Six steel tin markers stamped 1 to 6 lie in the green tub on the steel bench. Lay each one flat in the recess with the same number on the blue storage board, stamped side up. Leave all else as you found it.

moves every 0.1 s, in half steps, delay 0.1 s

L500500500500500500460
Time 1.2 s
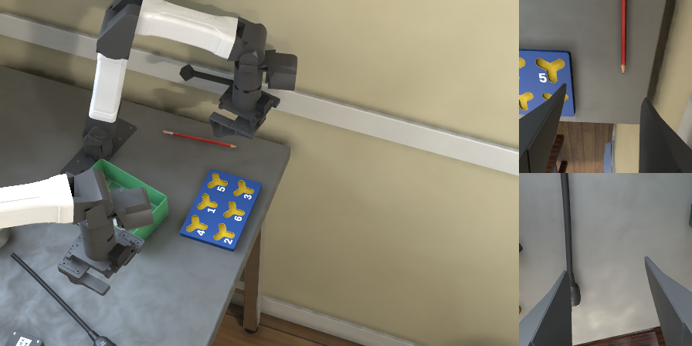C552 R427835458499600501551500586075 L491835547500600499551501586075

L491500493500498500460
L475498482499496498460
L449498467497490497468
L426494453496486495500
L409496445495482493500
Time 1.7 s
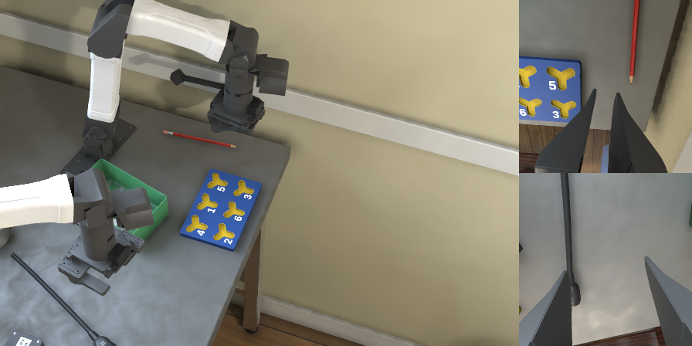C552 R427835458499600501551499586075 L484835543500600498548502588019

L402500444495480493500
L398504446496476495500
L398504446497474499500
L399504447497474499500
L399504452497474497500
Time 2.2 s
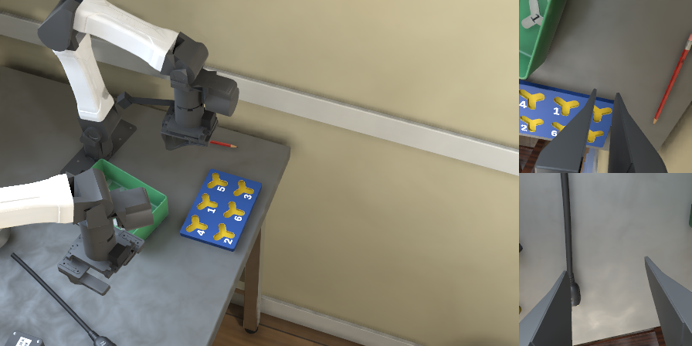C552 R427835458499600501551499586075 L460834529503600497531503595019

L398504454498474496500
L399502456499474498500
L397502457500476500500
L400504460501478502500
L412508462501482502500
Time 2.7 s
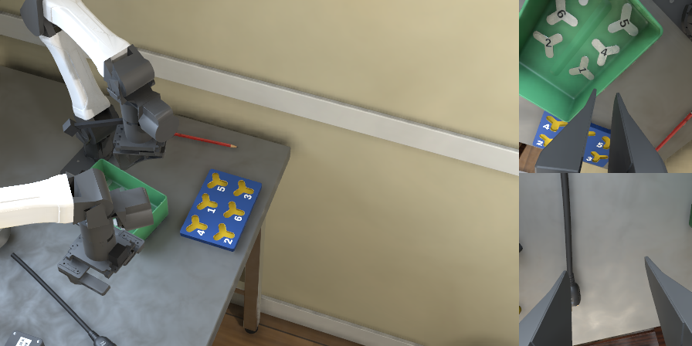C552 R427835458499600501551499586075 L436834515505600493510506599019

L430510464500486500500
L450512474499492498500
L470514485498496496500
L486512493499498498500
L495508498
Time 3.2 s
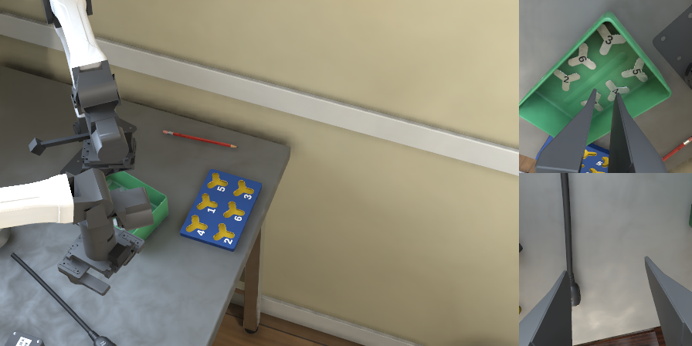C552 R427835458499600501551499586075 L422836507505600493501507600019

hold
L502504499
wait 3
L493526494500500500500
L487550490501500502500
L485574489502500504500
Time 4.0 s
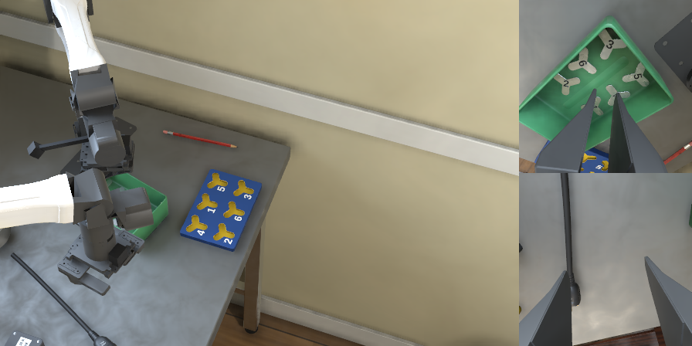C552 R427835458499600501551499586075 L421839507505600493501507600019

L489584489502500504500
L491580495502500504500
L494564501502500504500
L496544500
L496530502
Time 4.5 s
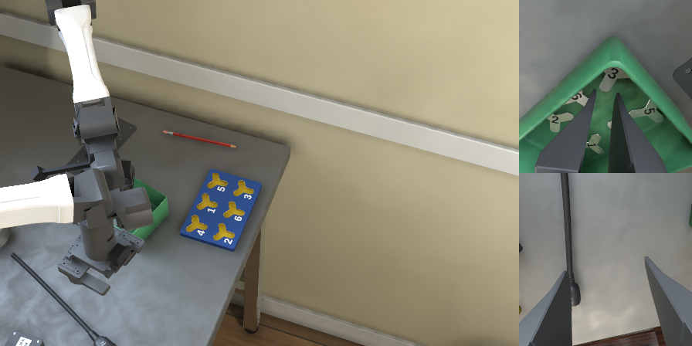C552 R427835458499600501551499586075 L419856505503600494501506600019

L496518502
L494512502
hold
L496510502502500504481
hold
L496510502501500502500
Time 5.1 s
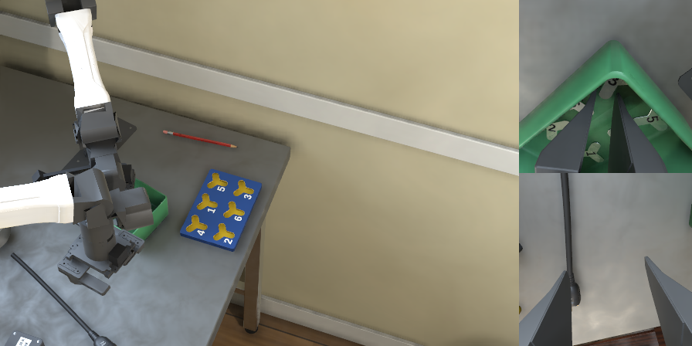C552 R427835458499600501551499586075 L419858505503600494501506600013

hold
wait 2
L506484504500498500500
L518458507499498498500
L528422510498500496500
L539400509
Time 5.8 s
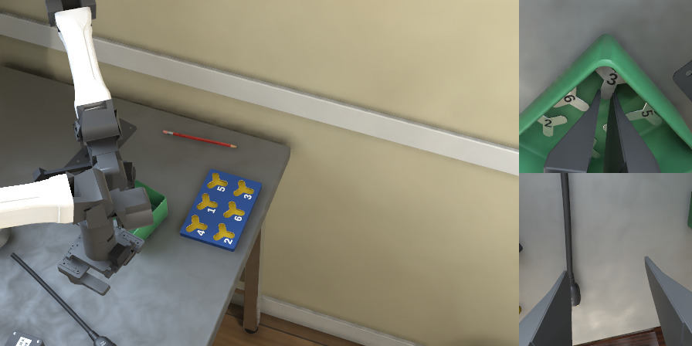C552 R427835458499600501551499586075 L421855507503600495500505600011

L558400514499504494500
L577420522504506494500
L596452522504510494500
L612480517504512494500
L620502516503512492500
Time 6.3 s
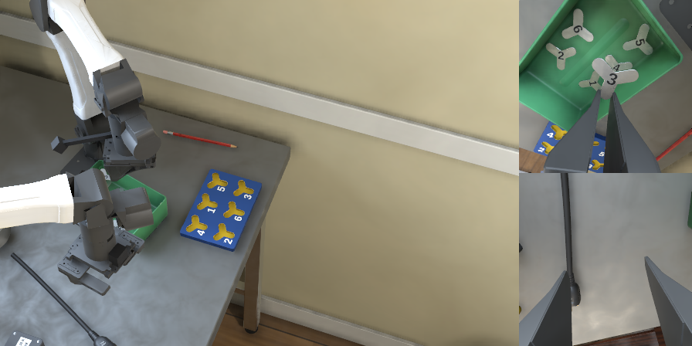C552 R427835458499600501551499586075 L436836510507600495505505600011

L621510509503512492500
L621514509501514493500
L622514506501516491500
L624514510499516492500
L624512510499514494500
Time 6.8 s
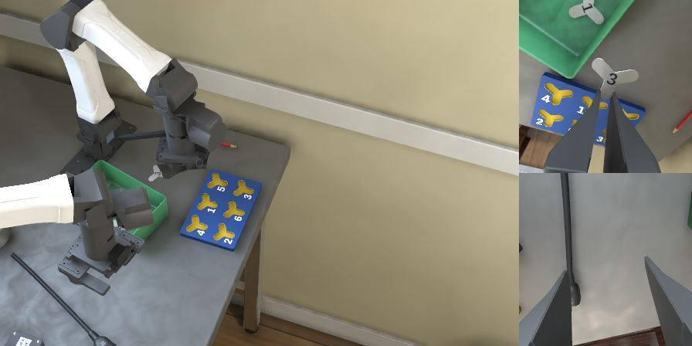C552 R427835458499600501551499586075 L464839514511599496517502599011

L622514511500514496500
L621516507500514496500
L617522509498514496500
L610528507498512496500
L586540507498508496500
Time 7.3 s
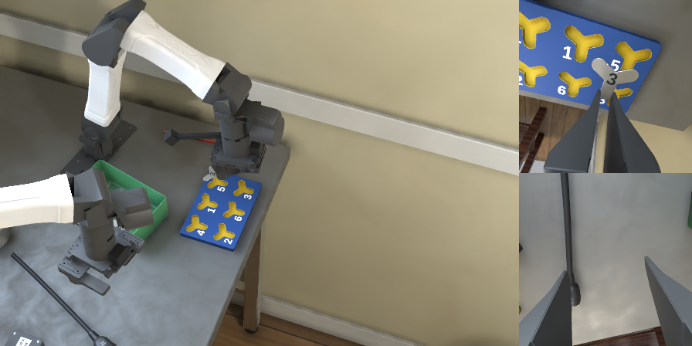C552 R427835458499600501551499586075 L492843517514599495529500596011

L560550503
L532552504498504501500
L514544503497504503500
L505528502
hold
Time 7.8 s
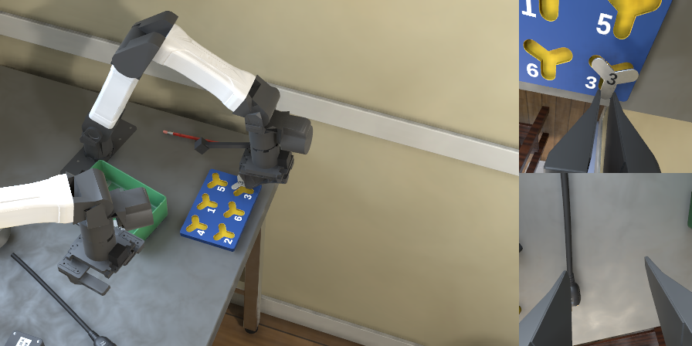C552 R427835458499600501551499586075 L504852519515599495533500594011

hold
hold
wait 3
L504514500501490502500
L511516500500482500500
L508520503500482500500
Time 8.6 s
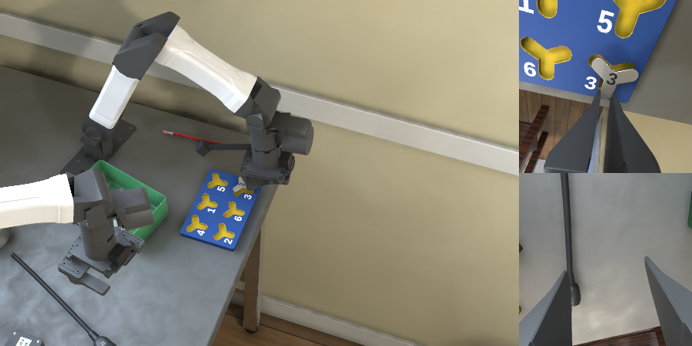C552 R427835458499600501551499586075 L505854519515599495530501596011

L504522505503490501500
L500524504503494501500
L498524505
hold
L500514504
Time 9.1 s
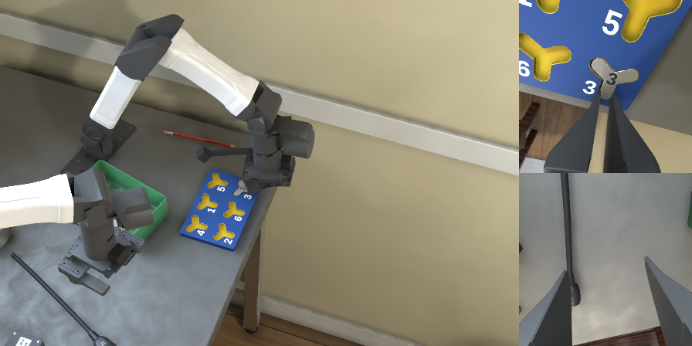C552 R427835458499600501551499586075 L505856519515599496524501597011

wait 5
L500514504503498501510
L500514504503498501508
hold
hold
L499498503
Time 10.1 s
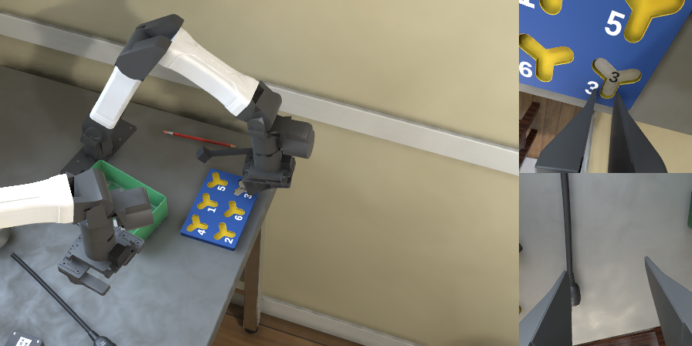C552 R427835458499600501551499586075 L505856519515599496524501597019

L496472502502502499500
L478444501502506499500
L451422497501512497500
L421420494503518497500
L396442496504522498500
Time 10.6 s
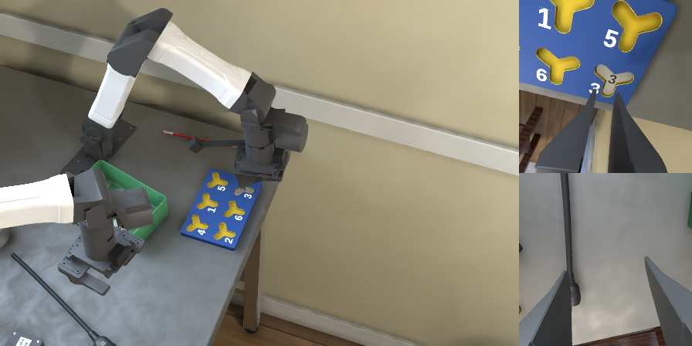C552 R427835458499600501551499586075 L499847518513599496529500596019

L378468500505524502500
L373484502507524506500
L376490501507526506500
L376492499506526504500
L376490499506526504500
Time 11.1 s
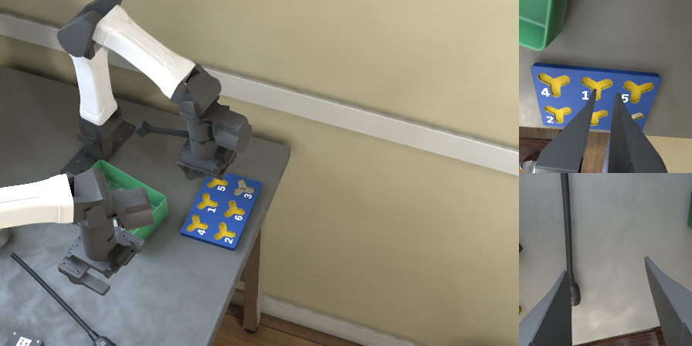C552 R427835458499600501551499586075 L471841515510599496548499588019

L377490503506526504500
L378490504505524502500
L374492506505524502500
L379504508505524502500
L389526510506522504500
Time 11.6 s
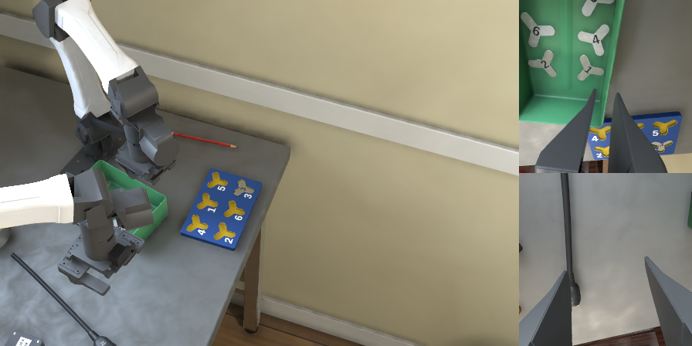C552 R427835458499600501551499586075 L441838513507600495566499575019

L418546511505518502500
L456560510504512498500
L487560506
L497548503497502497500
L501532502
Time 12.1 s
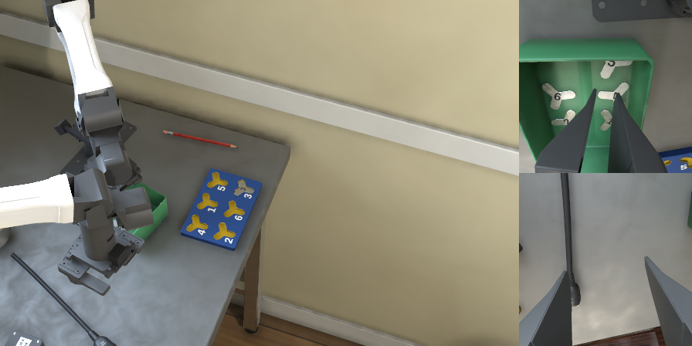C552 R427835458499600501551499586075 L427849514505600497574499568019

hold
L502508499
hold
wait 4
L502522504502502499500
L501538508504502500500
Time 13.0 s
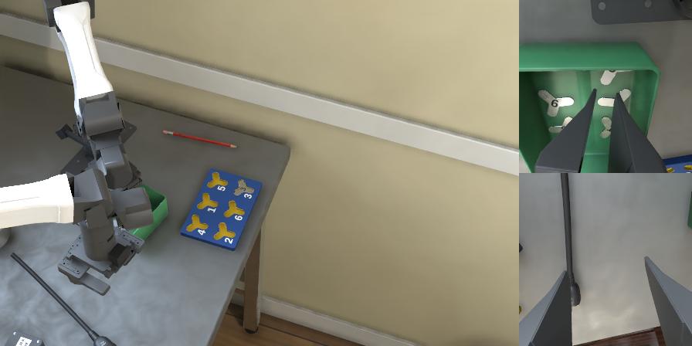C552 R427835458499600501551499586075 L426852514505600496574499568019

L501540508
L502528504
L503520501501502497500
L503514503
L503510503
